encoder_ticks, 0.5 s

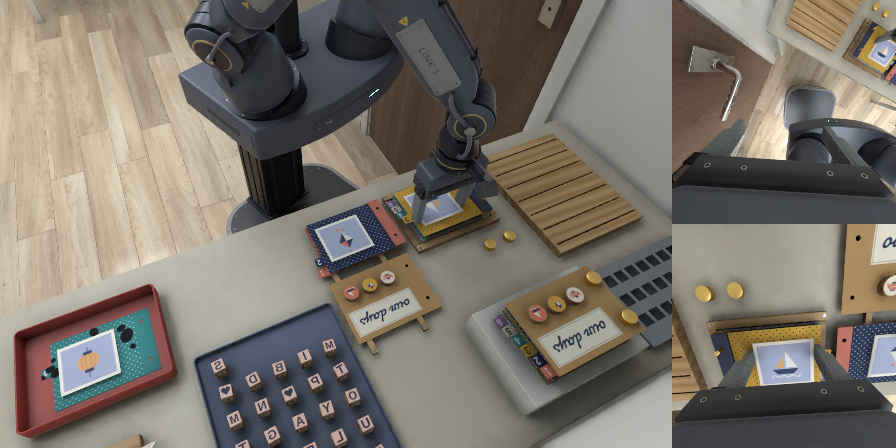R joints -21 50 -8 99 -21 39 54, 467 -82 43, 0 -1 -100, -35 -94 1, 83. L joints 3 -17 10 109 -17 90 7, 273 270 355, 0 0 -100, 0 -100 0, 110. Torso joints 501. Base. Camera 677 -570 668, -41 42 -81, 71 70 1
1804,2614,1953,3175,1804,2491,2662,83,2085,1856,2167,3285,1856,3076,2127,110,501,0,0,2048

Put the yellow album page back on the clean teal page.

1806,2619,1953,3173,1805,2489,2661,98,2085,1856,2167,3285,1856,3075,2127,110,501,0,0,2048
